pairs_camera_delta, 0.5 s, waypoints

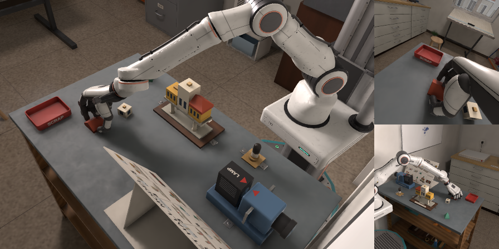R -334 1 1118, -25 79 56, -72 -54 44, 35, tips 22 28 163, 22 105 165, 9 62 105, -14 57 94, -30 56 84. Camera 849, 6 -68 -73

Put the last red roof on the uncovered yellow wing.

position x=+0 y=+1 z=+2 rotation rx=+0.1 ry=+0.2 rz=-0.1 grip=-7 thumb thumb_x=+0 thumb_y=+5 thumb_z=-1 index index_x=+0 index_y=-5 index_z=-2 middle middle_x=+0 middle_y=+0 middle_z=-3 ring ring_x=+0 ring_y=+0 ring_z=-2 little little_x=+1 little_y=+0 little_z=-2
